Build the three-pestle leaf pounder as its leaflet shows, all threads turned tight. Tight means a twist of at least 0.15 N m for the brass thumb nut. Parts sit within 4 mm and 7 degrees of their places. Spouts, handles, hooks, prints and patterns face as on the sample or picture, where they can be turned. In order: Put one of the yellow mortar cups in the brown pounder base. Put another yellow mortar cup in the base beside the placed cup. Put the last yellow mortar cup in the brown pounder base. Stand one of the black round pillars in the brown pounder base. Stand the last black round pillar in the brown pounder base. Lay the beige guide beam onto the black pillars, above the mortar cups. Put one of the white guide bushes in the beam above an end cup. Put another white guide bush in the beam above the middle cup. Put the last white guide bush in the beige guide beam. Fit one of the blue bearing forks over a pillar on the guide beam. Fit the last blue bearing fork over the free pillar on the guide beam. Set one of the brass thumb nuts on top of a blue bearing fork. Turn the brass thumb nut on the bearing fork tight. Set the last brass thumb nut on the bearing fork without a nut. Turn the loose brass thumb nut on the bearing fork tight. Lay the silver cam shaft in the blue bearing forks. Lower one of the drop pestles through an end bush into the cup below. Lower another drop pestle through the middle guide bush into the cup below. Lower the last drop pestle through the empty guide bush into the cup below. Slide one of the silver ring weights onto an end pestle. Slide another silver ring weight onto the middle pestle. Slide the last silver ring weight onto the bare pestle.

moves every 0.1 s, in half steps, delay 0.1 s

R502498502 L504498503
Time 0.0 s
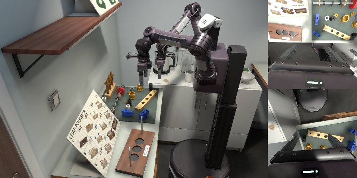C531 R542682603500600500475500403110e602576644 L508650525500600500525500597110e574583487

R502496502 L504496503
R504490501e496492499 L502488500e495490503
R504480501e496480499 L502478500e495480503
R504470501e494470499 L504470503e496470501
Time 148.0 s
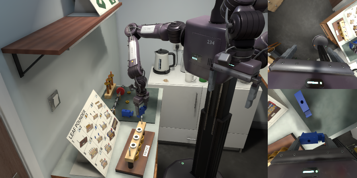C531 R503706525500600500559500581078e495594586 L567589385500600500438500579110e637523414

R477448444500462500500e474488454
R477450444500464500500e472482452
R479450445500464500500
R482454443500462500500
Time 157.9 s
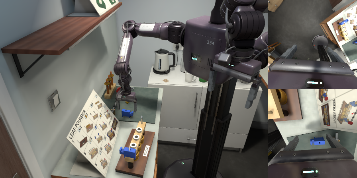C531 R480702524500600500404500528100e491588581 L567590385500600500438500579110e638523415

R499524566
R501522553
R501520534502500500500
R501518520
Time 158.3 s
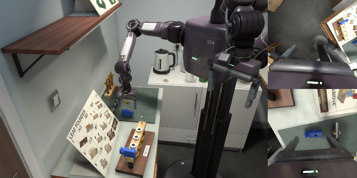C531 R480708538500600500404500528100e498589591 L567589386500600500438500579110e637523414

R501514508
R501510504
R504504501
R504500501
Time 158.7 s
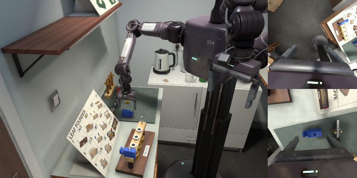C531 R479711540500600500404500528100e498590591 L567590385500600500438500579110e637523414

hold
hold
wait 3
R503498496
hold
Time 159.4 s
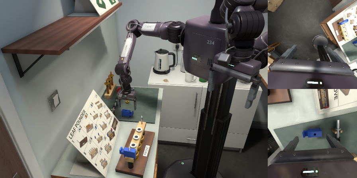C531 R479711540500600500404500528100e498590591 L567590385500600500438500579110e637523414

hold
R504498499
hold
hold
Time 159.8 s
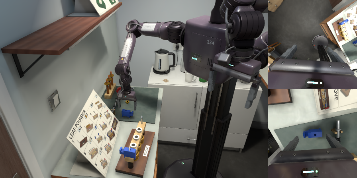C531 R480711539500600500404500528100e498590590 L567590385500600500438500579110e637523414

R502506500
R502514500
R502526502
R502538502498500500500
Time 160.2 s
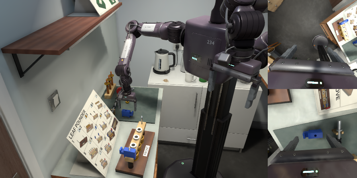C531 R479713539500600500404500528100e497590589 L567590385500600500438500579110e637523414

R504536501
R504526501
R502516500
R502510500
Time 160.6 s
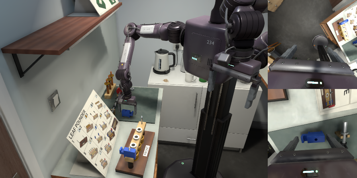C531 R480721539500600500404501528100e494593586 L567590385500600500438500579110e637523414

hold
R502500500
hold
hold
R502498500500500500473
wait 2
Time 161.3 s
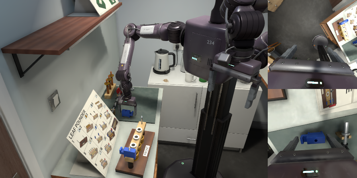C531 R480722539500600499404501528100e494594585 L567590385500600500438500579110e637523414

hold
hold
hold
hold
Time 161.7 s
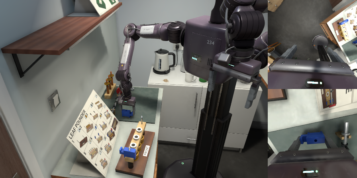C531 R480722539500600499404501528078e494594585 L567590385500600500438500579110e637523414

hold
R504488499500500500494
R505474497500502500500
R505460491500510500500
R510450483500518500500
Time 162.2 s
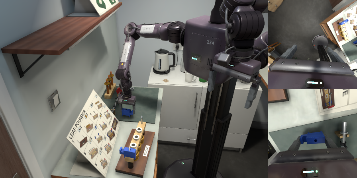C531 R480718539501600499404501529078e495593586 L567590385500600500438500579110e637523414

R511456479502528500500
R511468479502534500500
R511474479500538500500
R509476479500538502500
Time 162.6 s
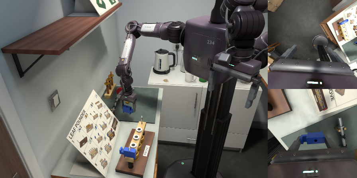C531 R482710534500600500413500550078e496591588 L567590385500600500438500579110e637523414

R511476481500538500500
R512476484500536500500
R511476481500536500500
R511478481500538500500
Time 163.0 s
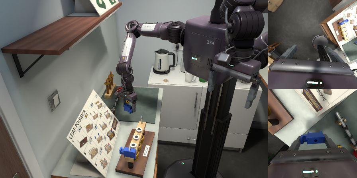C531 R484705530500600500431500572078e496590589 L567590385500600500438500579110e637523414

R509478479500538500500
R509478481500538500500
R511476481500538500500
R511478481500538500500
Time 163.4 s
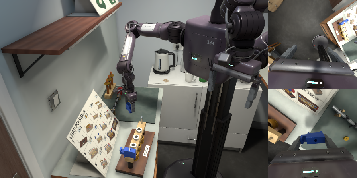C531 R485700526500600500455500589078e495590588 L567590385500600500438500579110e637523414

R511478481500538500500
R511478481500536500500
R511478481500536500500
R511480481502538500500
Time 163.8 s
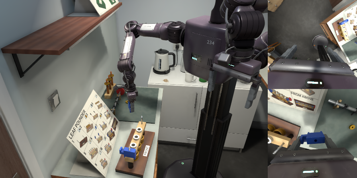C531 R487696521500600499482501598078e495590586 L567590385500600500438500579110e637523414

R511480481500538500500
R511480481500538500500
R510480483500538500500
R511480481500538500500
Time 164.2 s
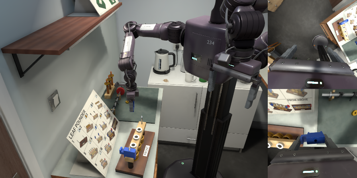C531 R489692517500600500512500599078e493590584 L567590385500600500438500579110e637523414

R511480481500538500500
R511480481500538500500
R510480483500538500500e489492478
R511480481500536500500e489494478
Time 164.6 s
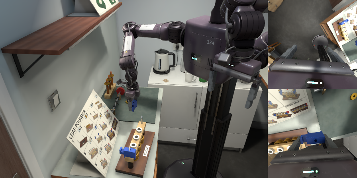C531 R491688513500600500540500592078e492590582 L567590385500600500438500579110e637523414

R509482481500536500500e489496478
R510482483500538500500e491498481
R510480483500538500500
R511482481500538500500
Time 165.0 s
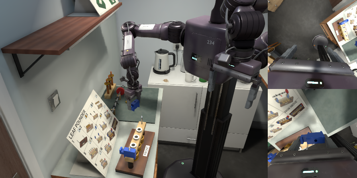C531 R492684509500600500564500577078e490589578 L567590385500600500438500579110e638523414

R511484481502538500500
R511482481500538500500
R509482481500538500500
R510482483500538500500e489488474
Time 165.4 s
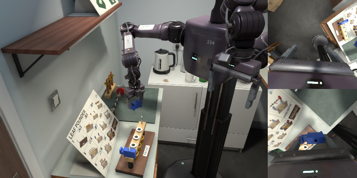C531 R494680504500600500584500555078e488589574 L567590385500600500438500579110e638523414

R510484483500536500500e489482476
R511482481500536500500e489484474
R511484481500538500500e488482472
R510484483500538500500e492476471
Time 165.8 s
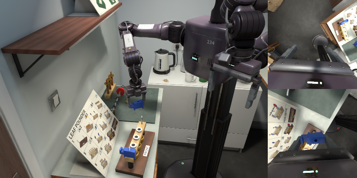C531 R496677500500600500596500529078e486586570 L567590385500600500438500578110e638523414

R508484483500538500500e492476473
R511484481500538500500e492474469
R511484481500538500500e494478471
R511484481500536500500e493486475
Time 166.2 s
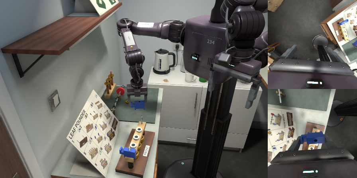C531 R498674496500600501600500500078e484580564 L567590385500600500438500578110e638522414

R511486481500534500500e495492475
R511488481500530500500e496486469
R508494485500520500500e496486473
R506498489500510500500e497488479
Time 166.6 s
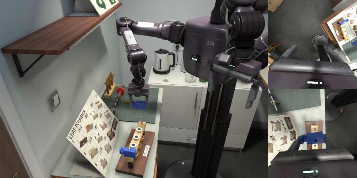C531 R499671492500600501597500476078e483577559 L567590385500600500438500579110e637523415

R507504495e498496488
R504500501e498500498
Re501498496
hold
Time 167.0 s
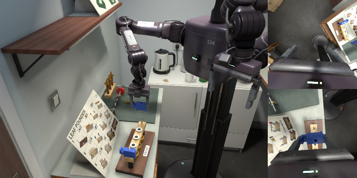C531 R500671490500600501596500473078e483576556 L567590385500600500438500578110e638522414

hold
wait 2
R502500502
hold
hold
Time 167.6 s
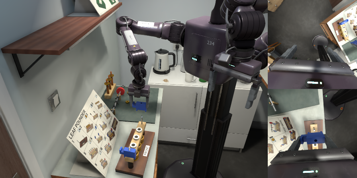C531 R500672491500600501596500474078e483576556 L567590385500600500438500579110e637523415

hold
R502498502500502502500
hold
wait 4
R502510502498500498500
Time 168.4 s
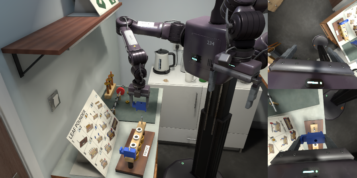C531 R500672491500600501596501473078e483576556 L567590385500600500438500579110e637523415

R501522504
R501536504496500499500
R502546502494500499500
R502542502
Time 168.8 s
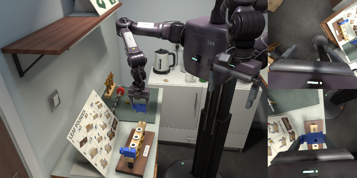C531 R500677491501600499596499473078e483578557 L567590385500600500438500579110e637523415

R502532502
R502520500498500500500
R502514500
R501514504
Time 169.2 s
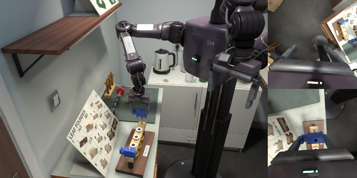C531 R500684491501600497596498473078e482582557 L567590385500600500438500579110e637523415

R501518504
R502520502
R502520502e495504489
R502516502
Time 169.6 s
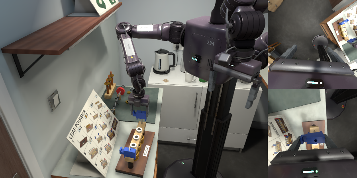C531 R500689491501600497596498473078e482584557 L567590385500600500438500579110e637523415

R502510502
hold
hold
hold
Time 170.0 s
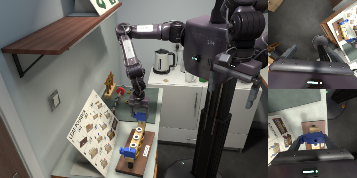C531 R500691491501600497596498473078e482585556 L567590385500600500438500578110e638523414

R502506502502500500500
R502516502504500503500
R502522502504500503500
R502524500504500503500
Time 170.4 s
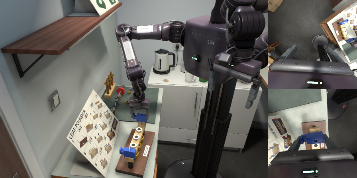C531 R500694491500600499596499473078e482586554 L567590385500600500438500579110e638523414

R502522500
R502516502
R502512502
R502508502
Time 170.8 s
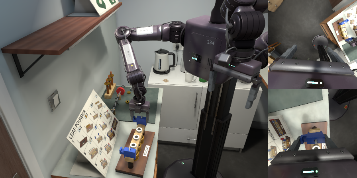C531 R500698491500600500596500473078e482588551 L567590385500600500438500579110e638523414

hold
hold
R502500500500500500512
hold
hold
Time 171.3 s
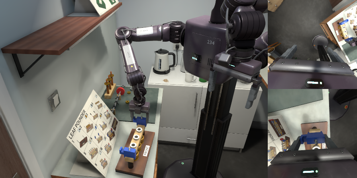C531 R500699491500600500596500473078e482589550 L567590385500600500438500579110e638523414

hold
hold
hold
hold
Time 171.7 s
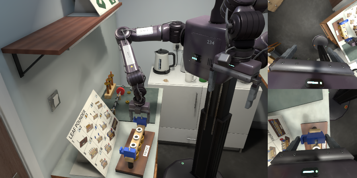C531 R500700491500600500596500472090e482589550 L567590385500600500438500579110e638523414

R502498502
hold
hold
hold
R502488500500500500460
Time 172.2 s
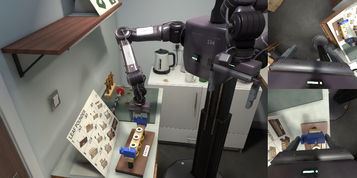C531 R500699491500600500596500473090e482589550 L567590385500600500438500579110e638523414

R502474500
R502452502e499470506
R501436508500498500500e502464516
R493438535500492500500
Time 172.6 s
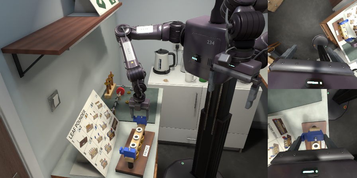C531 R500692491500600500596500473078e482586552 L567590385500600500438500579110e638523414

R485456569502484500500
R475490610506474501500
R473520636508466499500
R474534646510462499500
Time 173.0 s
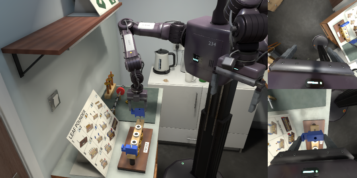C531 R496684499500600494599499487078e485582568 L568590382500600500438500578110e638523414

R474546650514462502500e545528581 Le492500497
R474550646516462502500e549526571
R473548638516462502500
R471554637514462504500
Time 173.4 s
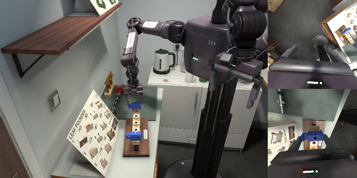C531 R491690523501600495599500514078e498586591 L568590385500600500438500578110e638522415

R471556641512462502500
R497502510498500500500
hold
L502500502
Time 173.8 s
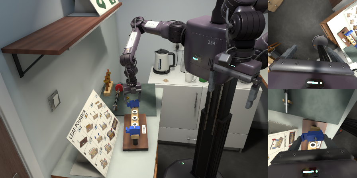C531 R489693531500600495597501524078e504587598 L567589386500600500438500579110e637522415

hold
hold
hold
R497502504
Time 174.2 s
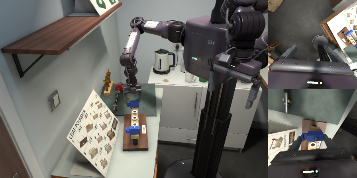C531 R489693531500600495597501524078e504587598 L567590385500600500438500579110e637523414

hold
hold
R497500504504510501500
R497500504506522501500
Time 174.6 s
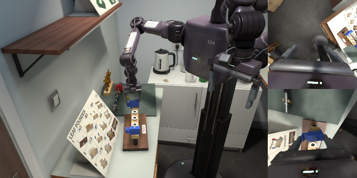C531 R489693531501600495597501523078e504587598 L567590385500600500438500579110e637523414

R499498504506526503500
R500498502506526503500
R500498502506522501500
R500498502504514501500
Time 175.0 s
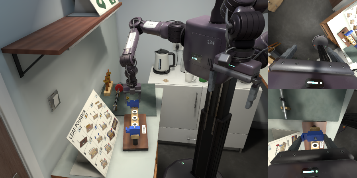C531 R489693532499600500600501505078e502587596 L567590385500600500438500579110e637523414

hold
R500498500500502502500
hold
hold
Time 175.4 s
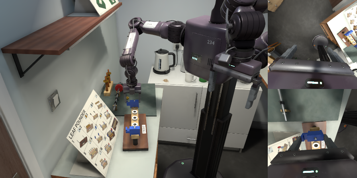C531 R489693532499600501600501500078e501587595 L567590385500600500438500579110e637523414

R500504500500502500500
R500512502500504500500
R500514502
R500512502
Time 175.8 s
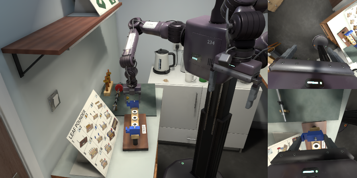C531 R489695532499600501600501498078e501587594 L567590385500600500438500579110e637523414

R500508502
hold
hold
R500504502500500500514
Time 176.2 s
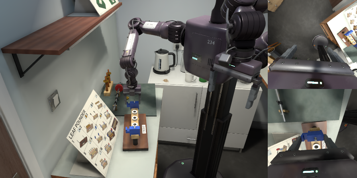C531 R489696532499600501600501498078e500587594 L567590385500600500438500579110e637523414

hold
hold
hold
hold
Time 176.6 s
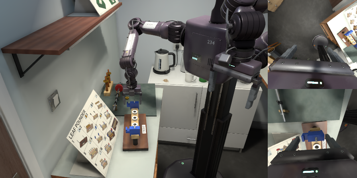C531 R489696532499600501600501498092e500587594 L567590385500600500438500579110e637523414

hold
L506498501
hold
hold
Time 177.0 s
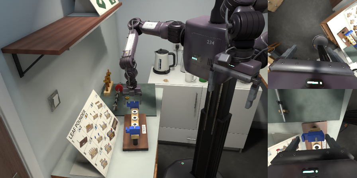C531 R489696532499600501600501498092e500587594 L567590385500600500438500579110e638523414

R502498500
hold
hold
hold
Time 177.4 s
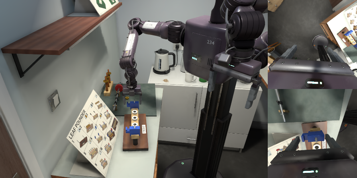C531 R489696532499600501600501498092e500587594 L567590385500600500438500579110e637523414

R504498499
hold
R502498498
hold
hold
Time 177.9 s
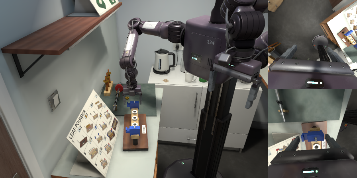C531 R489696532499600501600501498092e500587594 L567590385500600500438500579110e637523414

R502486500
R502474498
R504460482
R507454461
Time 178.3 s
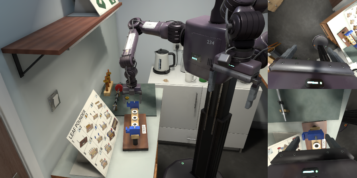C531 R489693531499600501600501498092e501587594 L567590385500600500438500579110e637523414

R509484433
R510522411500498500500e433502400
R510548409
R507556418
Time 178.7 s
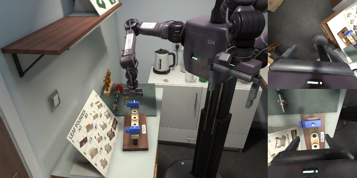C531 R490691518499600501600501499092e492587583 L567590385500600499438500579110e637523414

R509554437
R508546455
R507538477
R504530488
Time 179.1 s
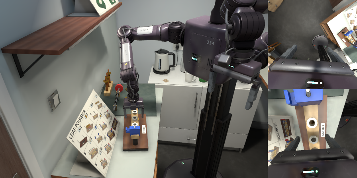C531 R491703503500600501600500499092e484592564 L567590385500600500438500579110e638523414

R501520496
R500514500
hold
hold
